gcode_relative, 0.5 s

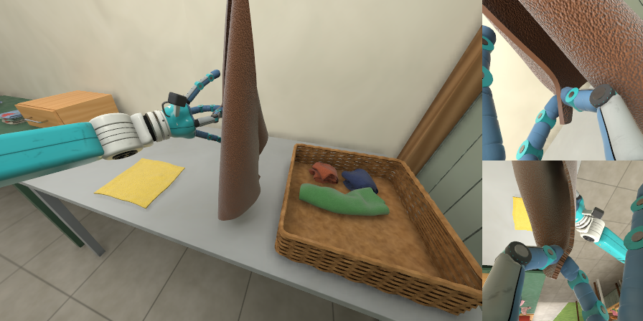R 539 24 607, -4 33 -94, -66 70 28, 0, tips 0 -8 120, 83 0 119, 0 3 117, -75 0 122. L 562 75 362, 60 -80 4, -80 -60 -1, 0, tips 0 5 120, 77 0 121, 0 -6 120, -84 0 118. Base. Head 3 35. Camera 164 4 501, 81 4 -58, 5 -100 0

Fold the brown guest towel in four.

T1 G91 G1 X0.0 Y-0.5 Z0.0 A0.0 B-0.2 C0.5 S0.0
T2 G91 G1 X-0.4 Y4.6 Z2.1 A0.7 B0.3 C1.0 S0.0
